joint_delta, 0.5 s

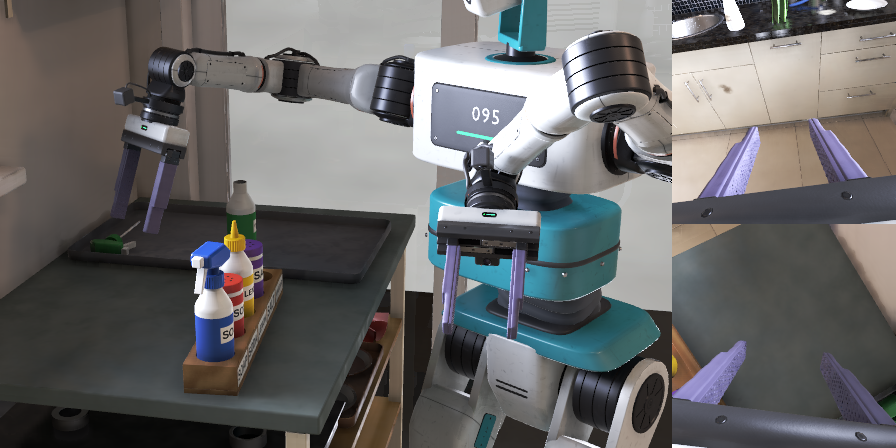R joints 110 103 -99 110 85 -82 13, 384 -537 159, 33 -3 -94, -9 -100 0, 97. L joints 117 12 -118 141 69 -110 158, 396 184 192, 71 46 -53, 55 -84 1, 65. Torso joints 339. Base. Camera 1350 868 701, -68 -66 -31, -70 72 0

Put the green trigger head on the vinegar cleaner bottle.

R474478458216529473027500 L500500500500500500500500 B500500500
